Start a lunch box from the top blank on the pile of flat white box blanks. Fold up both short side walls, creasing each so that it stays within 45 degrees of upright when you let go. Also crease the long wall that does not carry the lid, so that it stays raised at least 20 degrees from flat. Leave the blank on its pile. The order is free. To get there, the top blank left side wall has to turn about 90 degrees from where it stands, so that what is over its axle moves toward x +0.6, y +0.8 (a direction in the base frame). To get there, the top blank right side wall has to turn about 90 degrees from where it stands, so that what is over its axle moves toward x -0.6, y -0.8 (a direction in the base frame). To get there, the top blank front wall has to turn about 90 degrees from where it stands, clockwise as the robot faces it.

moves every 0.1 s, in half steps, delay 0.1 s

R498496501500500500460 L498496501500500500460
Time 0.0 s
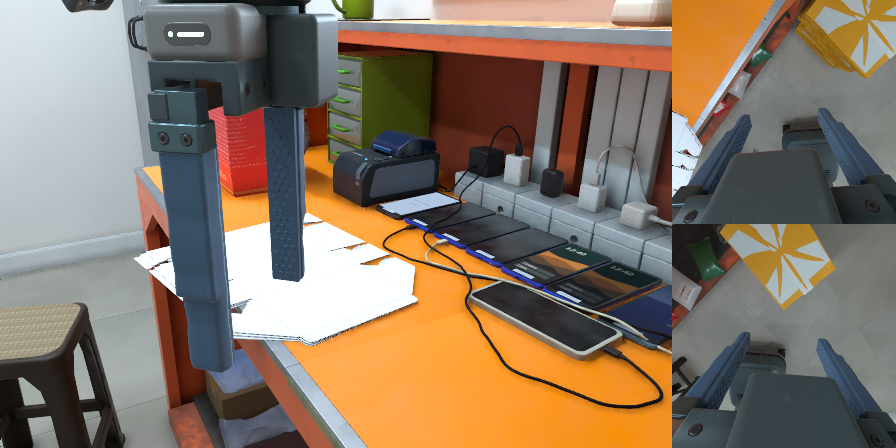C521 R468536230500600500471500404080e443473237 L493536312500600500471500404080e468473319

R510496515501492498460 L503496519499496498460
R531496540502478494460 L510496553498492493460
R551494570501462490500 L517496588494486490500
R566494591500452485460 L520494615495482488462
R571494605500446485460 L518494630493480488500
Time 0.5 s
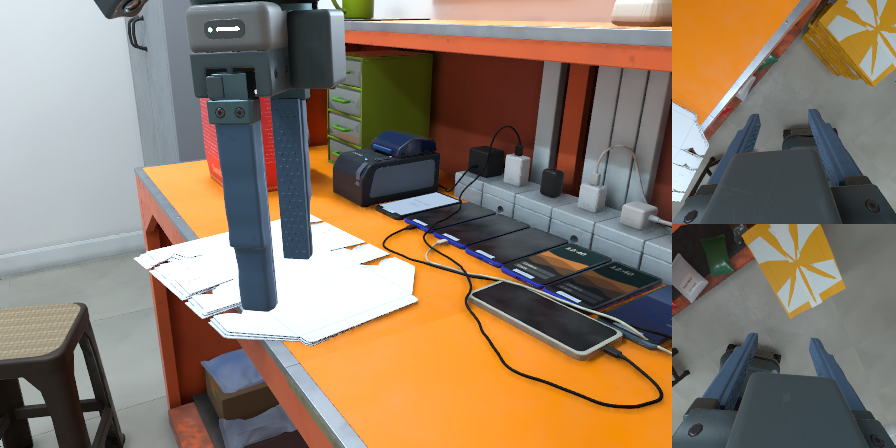C521 R476536241505600501490502400054e447473243 L496536325505600498479499402050e467473328

R567492610498444485460 L515492635493478488500
R561492617498444483460 L512492636493478488500
R554490619497444482500 L509490633493478488500
R553490623497442482500 L502490635494478486500
R551488624497444482500 L496488634495478486500
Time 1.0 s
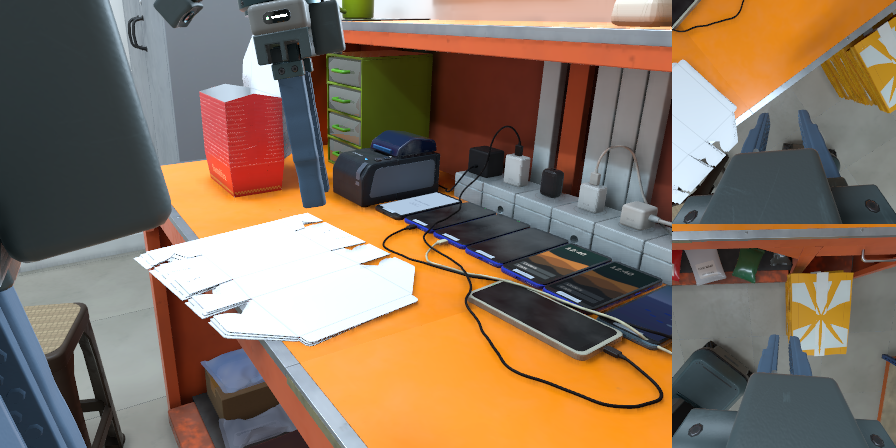C521 R494535274519598505545496411000e457473272 L499535364518598493500493400034e462473367

R548488627499444481500 L487488636498478485500
R545486629499446481500 L482488634498478485500
R542486632497446481500 L475486634498478483500
R537484630495446480500 L474484632500478484500
R530484631495448480500 L468484632500478484500
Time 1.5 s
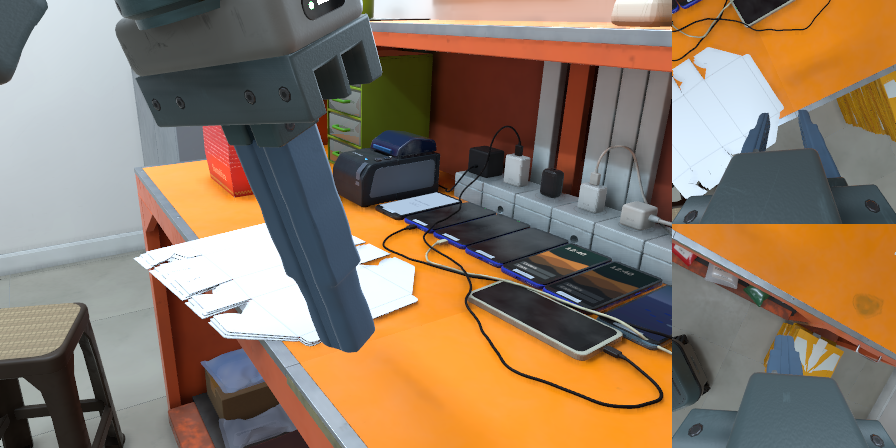C521 R505533305529595514578485440000e461473292 L495533397531595495516489402034e452473391

R526482632495450480500 L464484629500478485500
R520482636496448478500 L456482629500478484500
R515480635496450478500 L452480628502478484500
R513480634496450478500 L445480624502476484500
R510478636496450476500 L441478623503476482500
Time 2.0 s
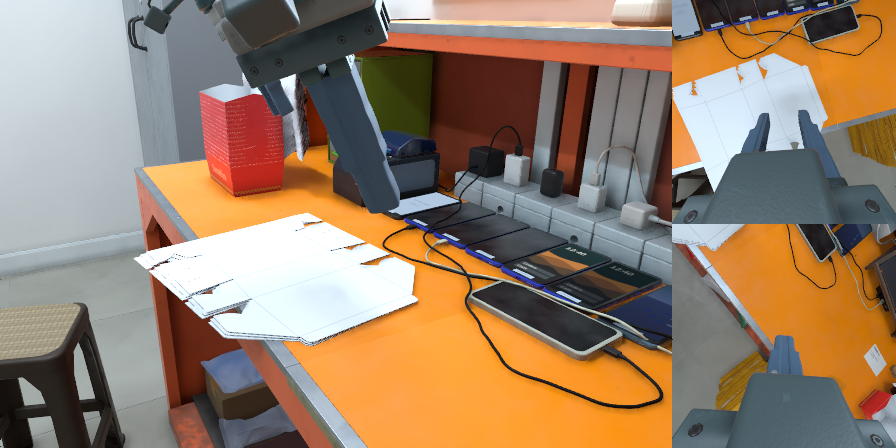C521 R512529345538589526592464487000e463473322 L483529435546589504536485408034e431473420

R506478635496452476500 L438476620505478483500
R500476637495454474500 L434476619505478483500
R494476635495456474500 L429474615505476483500
R488474634497456474500 L423472612507476483500
R486476619498460477500 L427474598508480486500
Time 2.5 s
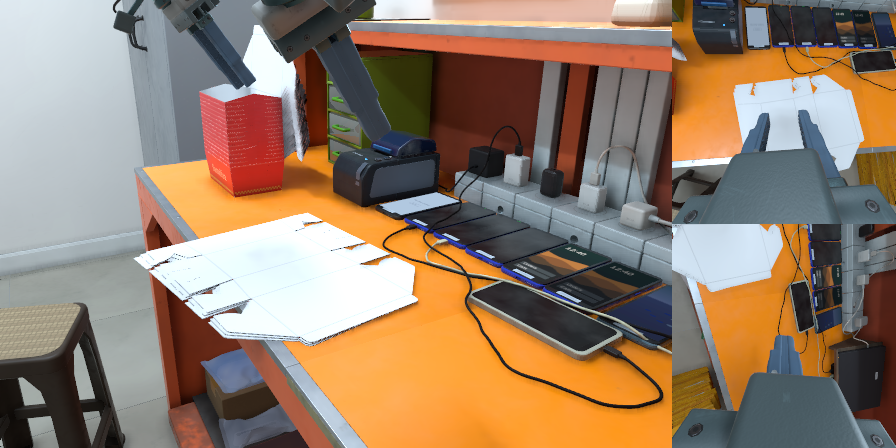C521 R512524381543581539579445526000e461473347 L465524466557580518552482416034e410473438

R485478598497468481500 L438476580506484487500
R491484564500480485500 L459482551505488491500
R494490528 L480490519
hold
R497496497500500500500
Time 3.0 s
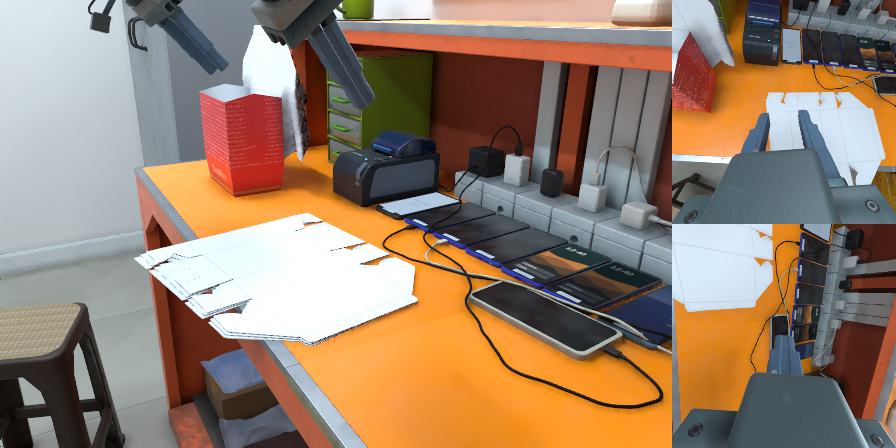C521 R510522396545577546568438538000e459473356 L456521477560576525557481420034e400473443

R497496497
hold
hold
L497494497
hold
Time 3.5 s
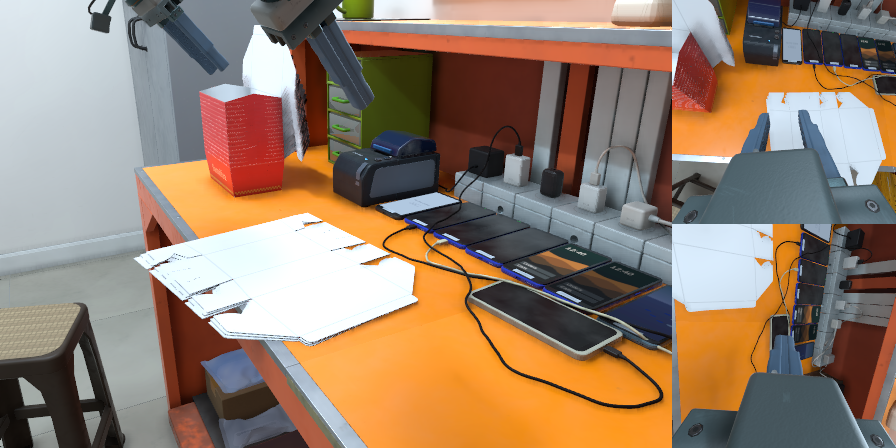C521 R510522396545577545568438539000e459473356 L456521477560576525557481420034e400473443

hold
hold
L497496497
R498502499e500506500 L497502497e500506500
R498510499e500516500 L497510497e500516500
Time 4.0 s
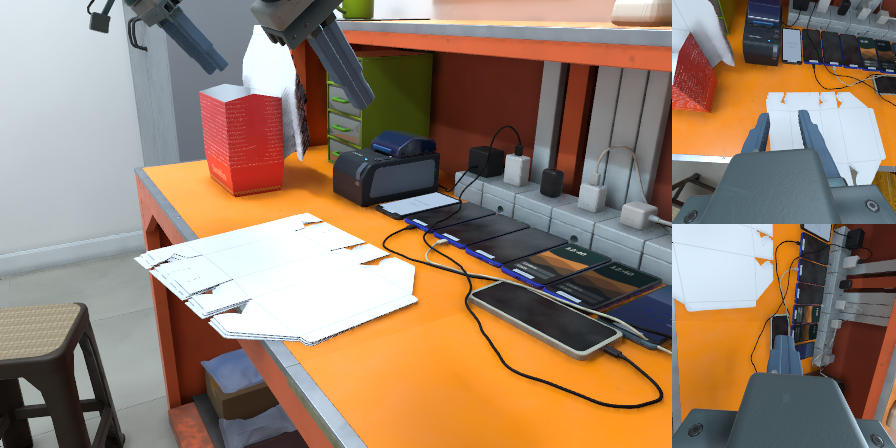C521 R510522395545577545568438539000e459473356 L456521477560576525557481420034e400473443

R498522499e500526500 L498520499e499526502
R496530499e500536500 L498530499e499536502
R496540499e499542502 L498540499e501542502
R498546499e503544503 L498546499e503544503
R499554498e507546506 L498554499e507546504
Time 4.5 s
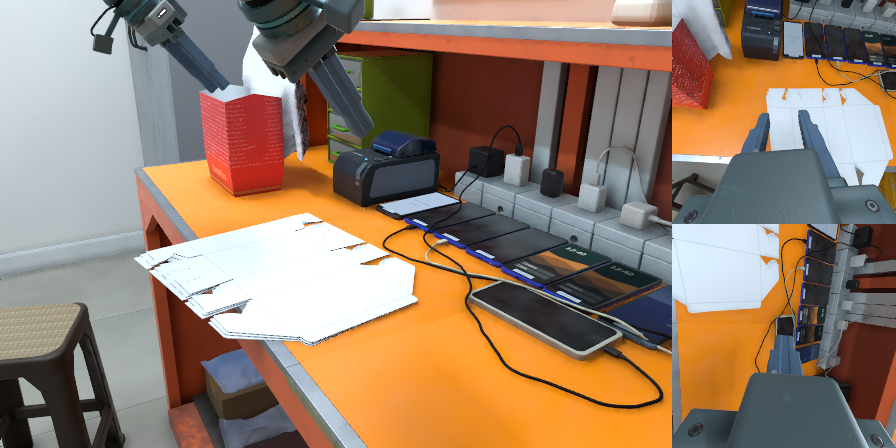C521 R510530396544577545568438539000e459480356 L456530477560576525557481420034e400480443

R499554498e505546504 L496552499e505546504
R496550499e503546503 L497550497e503546503
R496546499e499544502 L497546497e502544501
R496546499e500544500 L498546499e501544502
R499550498e503546503 L498550499e503546503
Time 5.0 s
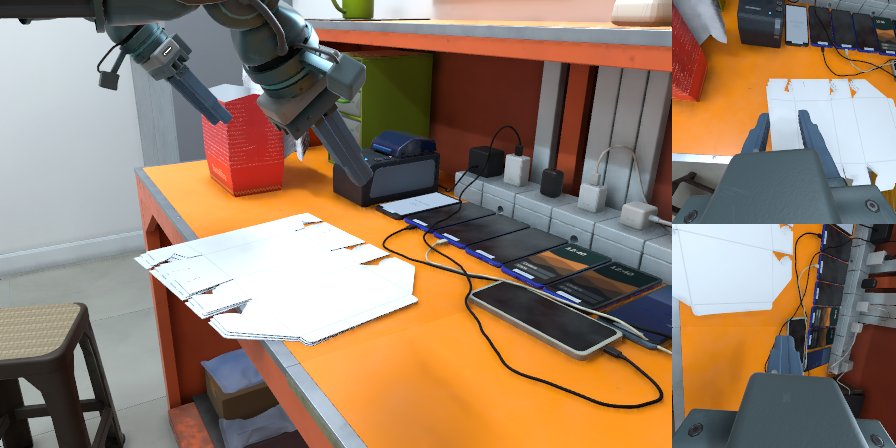C521 R510545395544578545569439539000e459495357 L456544477559577525558481420034e401495443

R499550498e503546503 L498550499e503546503
R498550499e503546503 L498548499e501546502
R498548499e501546502 L496548499e499546502
R498548499e501546502 L496548499e499546502
R498546499e500544500 L499546498e502544501
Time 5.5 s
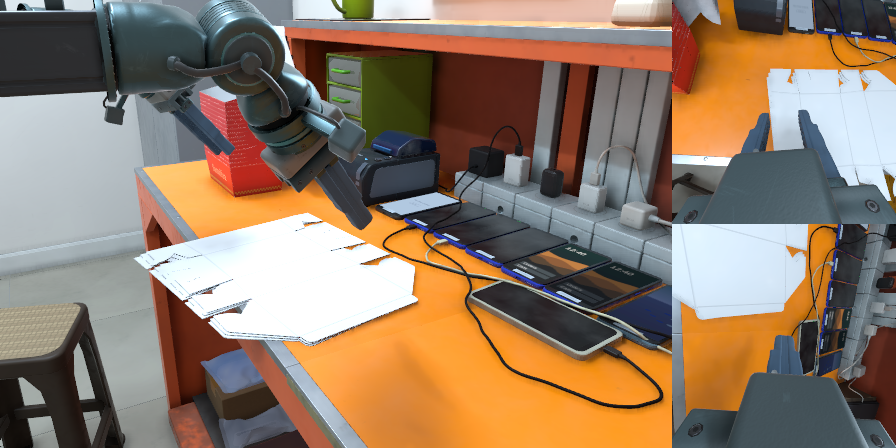C521 R510556396544578544569439539000e459505357 L456555477559577525558481421034e401505444

R499550498e502546501 L498548499e503546503
R497548497e502546501 L498548499e501546502
R496548499e502546501 L498548499e501546502
R498548499e501546502 L499548498e502546501
R498546499e501544502 L499546498e500544500
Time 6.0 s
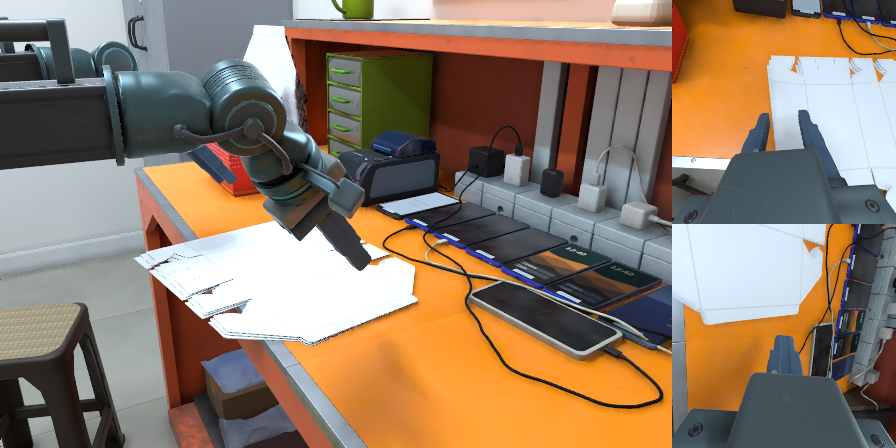C521 R510569395544578544569439539000e459518357 L456568477559577525558481421034e401518444

R498548499e501546502 L498548499e501546502
R498548499e502546501 L496548499e501546502
R498546499e502546501 L496546499e499546502
R499540498e499544498 L498540499e496544499
R499532498e495542495 L498530499e496542499
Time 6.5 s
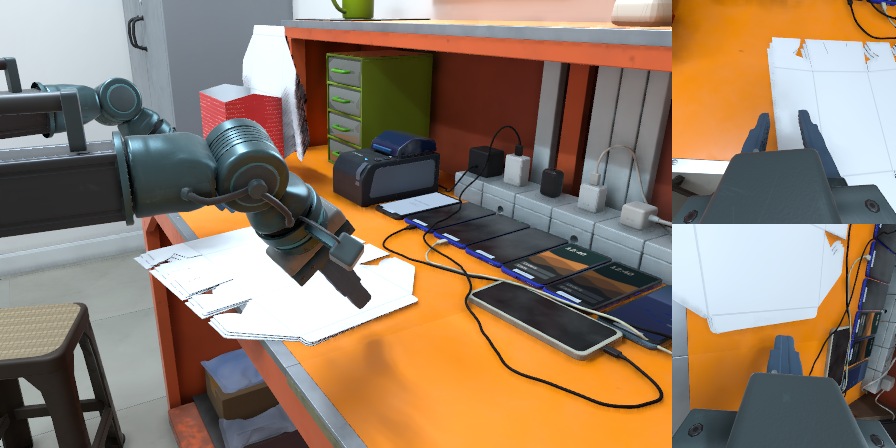C521 R510581396544578545569439539000e459530357 L456580477559577525558481420034e401530443

R498520499e499528498 L498520499e496528499
R498508499e498514499 Le500514500
Re500504500 L499498498
hold
hold
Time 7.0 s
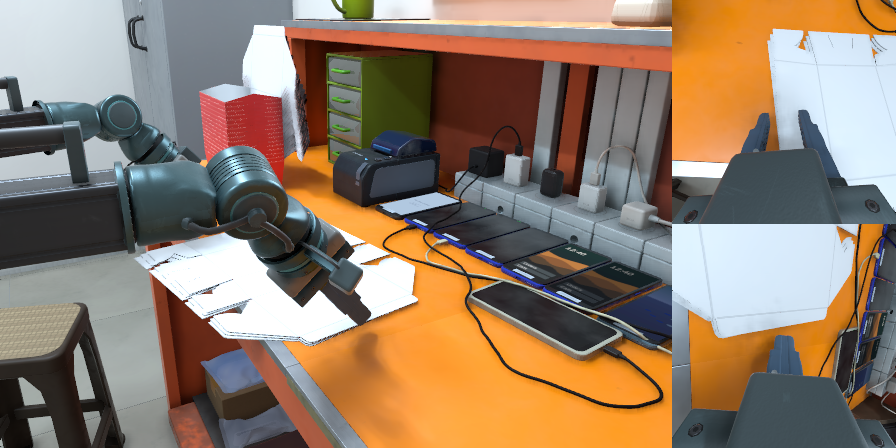C521 R510585395545577545568438539000e459537356 L456585477560576525557481420034e400537443

hold
R498496501
R497500503499500502500
R498502508497500503500
R500502508497500503500
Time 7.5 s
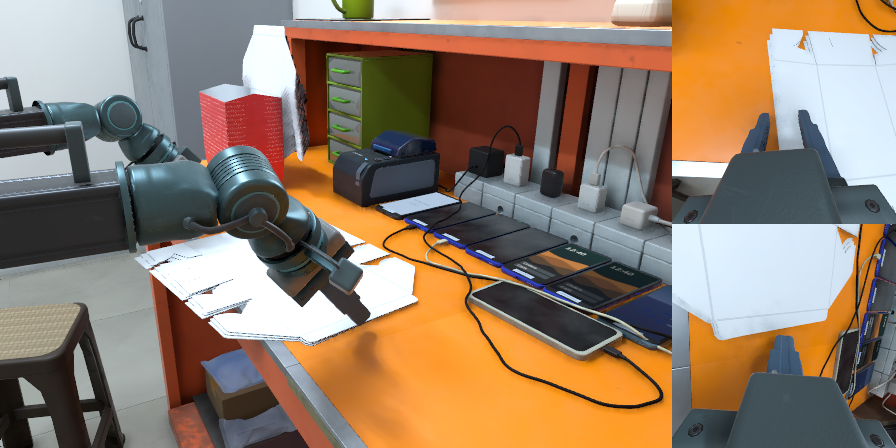C521 R510586396544578545569439539000e459537357 L456585477560576525557481420034e400537443

R499494498500500500500
hold
hold
hold
hold
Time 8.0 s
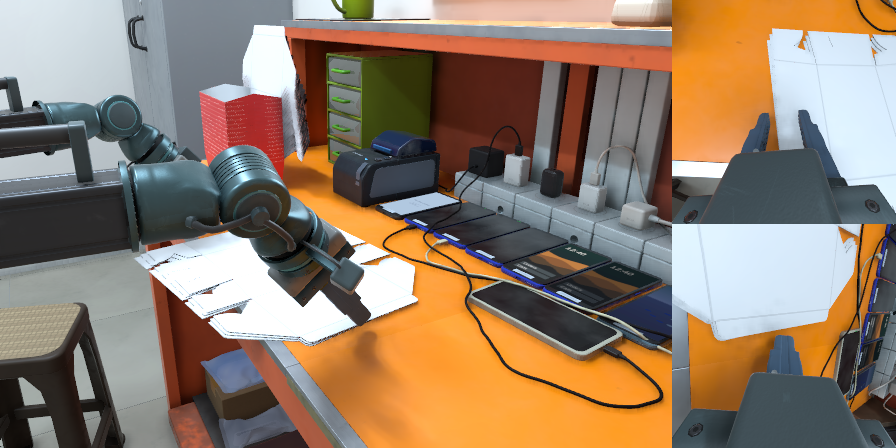C521 R510586396544578545569439539000e460537357 L456585477560576525557481420034e400537443

hold
R498496499
R498498501
R498500506497500503500
R498502508
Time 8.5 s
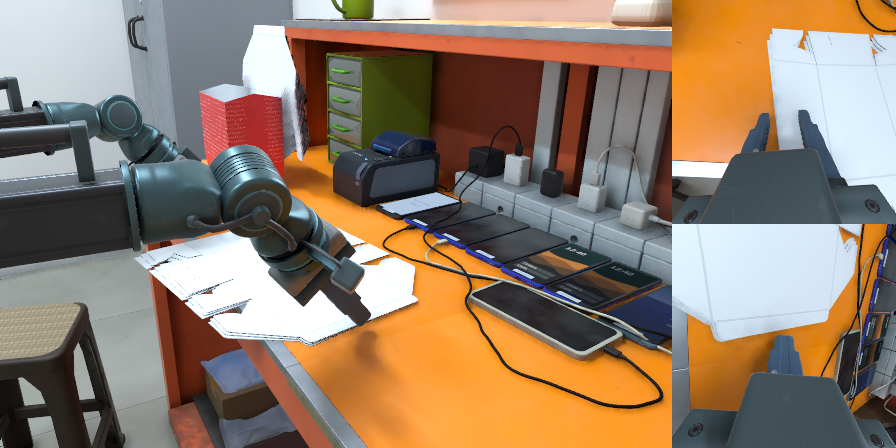C521 R510586396543579544569440539000e460537358 L456585477560576525557481420034e400537443

R497504510496500505500
R498504508496500505500
R500502508496498505500
R498500506
R497498503
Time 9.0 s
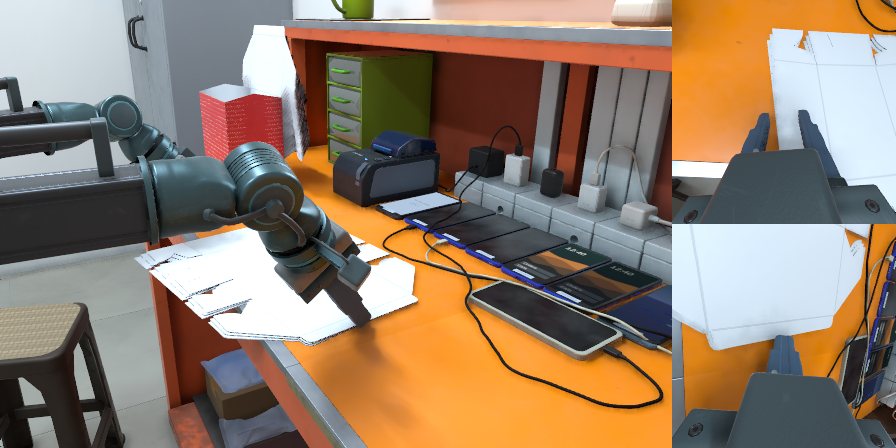C521 R510588399539582542572444542000e462537361 L456585477560576525557481420034e400537443

R498498501499500502500
R498498499
R498496499500500500500
hold
hold
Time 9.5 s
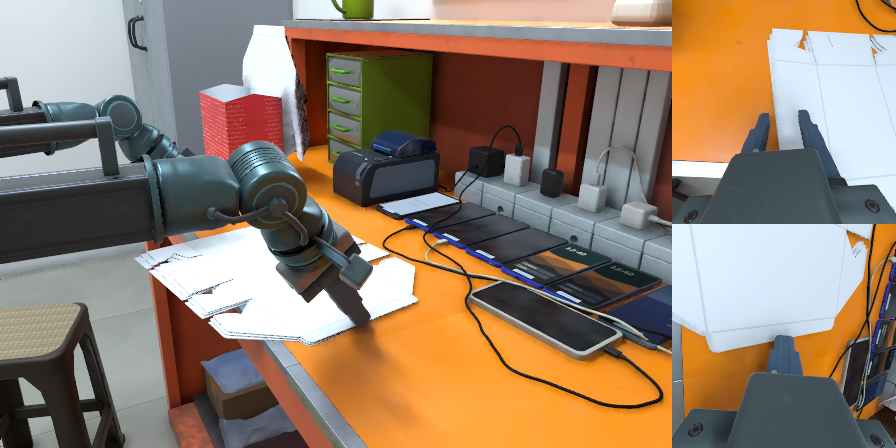C521 R510588399539582542572445542000e463537362 L456585477560576525557481420034e400537443

hold
hold
hold
hold
R498496501
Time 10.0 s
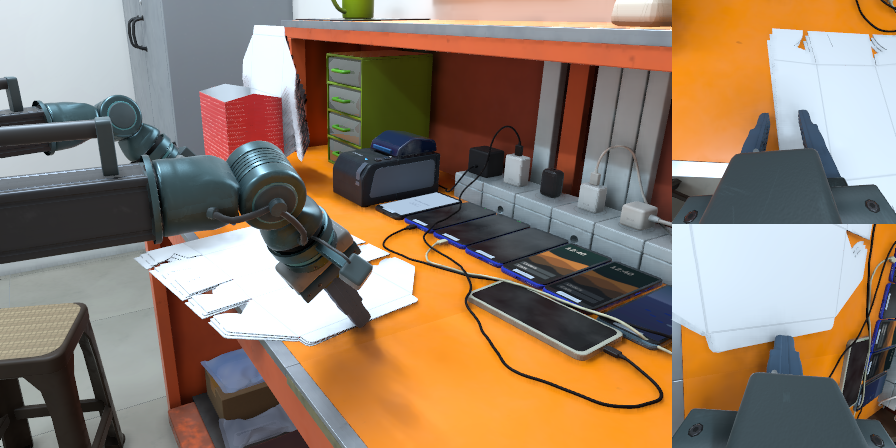C521 R510588399539582542572445542000e463537362 L456585477560576525557481420034e400537443

R495496505
R492496508
R491496510
R490496512
R490496514
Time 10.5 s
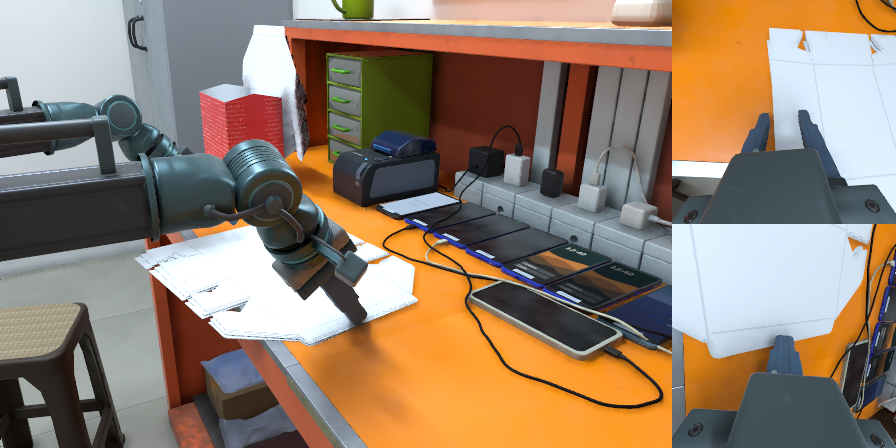C521 R509588401539582542572445542000e462537363 L456584477560576525557481420034e400537443

R489496511
R489496511
R490494512
R490494512
R490494512501500498500
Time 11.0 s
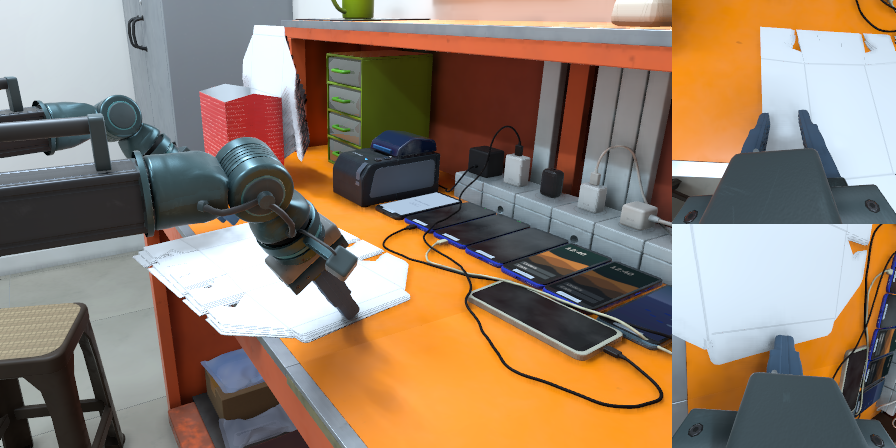C521 R506588404539582542572444542000e459537366 L456585477560576525557481420034e400537443

R489494511
R488494513
R487486515505502495500
R481480524509502490500
R460480547507498491500
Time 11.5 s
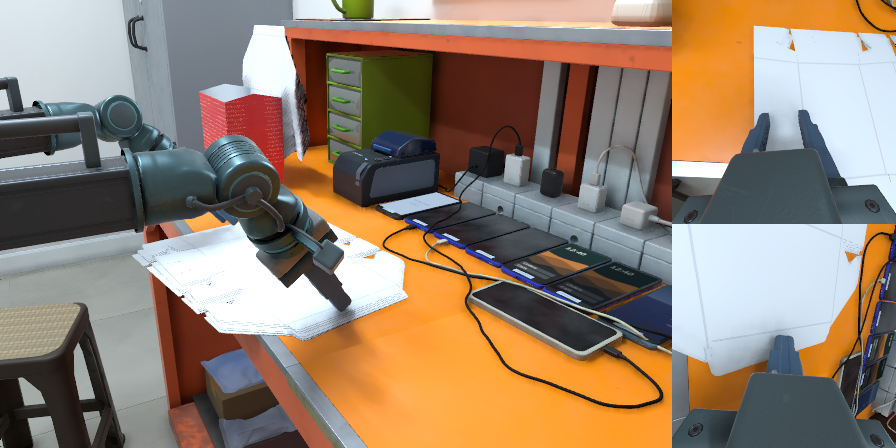C521 R504587408542580544571441540000e456537368 L456585477560576525557481420034e400537443

R443486571505494495500
R435490586504490499500
R432494587504486501500
R432494587503484503500
R432494587505486505500
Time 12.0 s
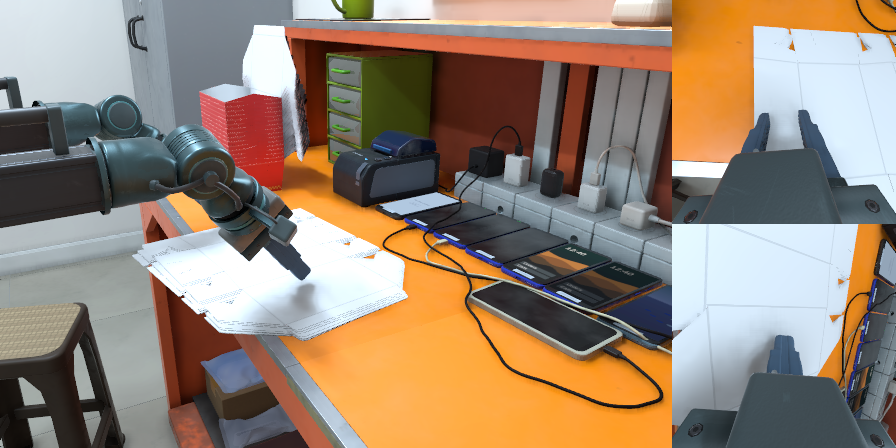C521 R487585430539577551565438544000e442537384 L456585477560576525557481420034e400537443

R436496590506488508500
R441498587506490510500
R456506571499494512500
R472512550492498512500
R487512525493500511500
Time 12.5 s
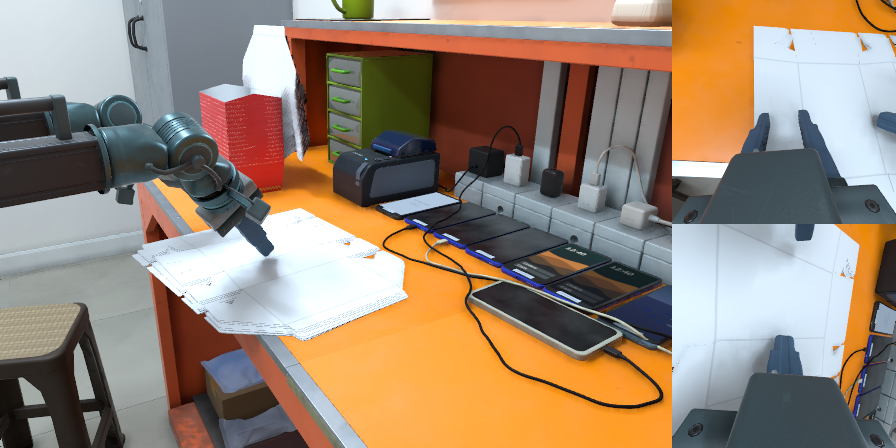C521 R474587449529579554567443548000e437537397 L456585477560576525557481420034e400537443

R494506507494500507500
hold
R497498497499500502500
hold
hold
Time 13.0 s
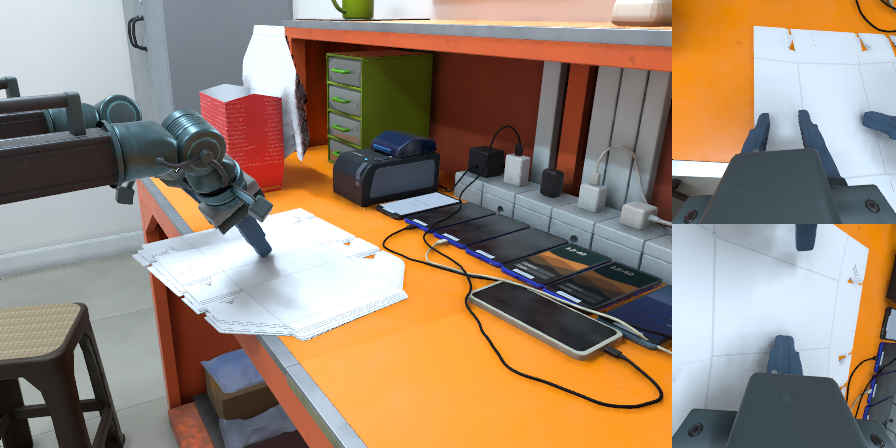C521 R474588451525582552570448549000e438537402 L456584477560576525557481420034e400537443

L498496501
L496496505
L495496509
L495496511
L495496509
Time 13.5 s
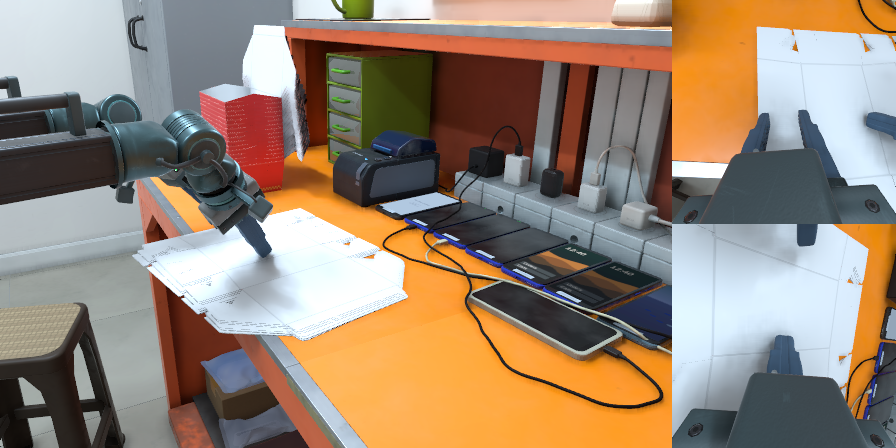C521 R474588451525582552570447549000e438537402 L456585478560576525557481420034e400537444

L495498509
L495498509499500502500
L495498511
L495500511499500502500
L495500509498502501500
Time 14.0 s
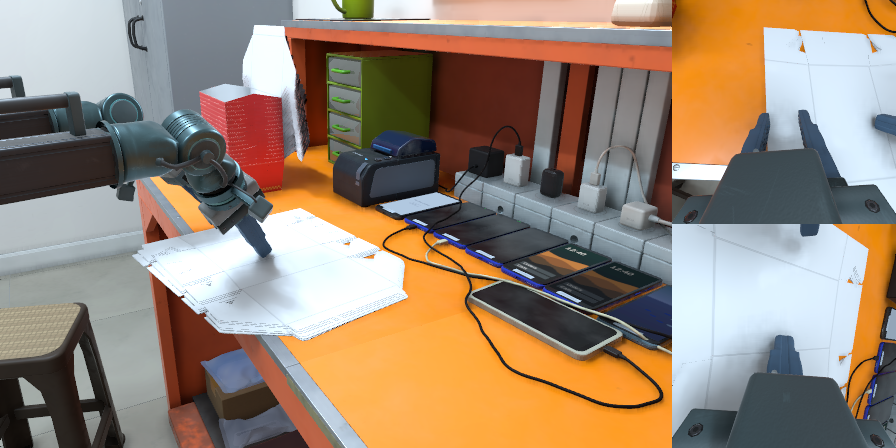C521 R474588451525582552570447549000e438537402 L455585481559576525558481420034e400537447

L496502507497502503500
L496504507496502505500
L499506504496502505500
L500506500496502507500
L501506498496500507500
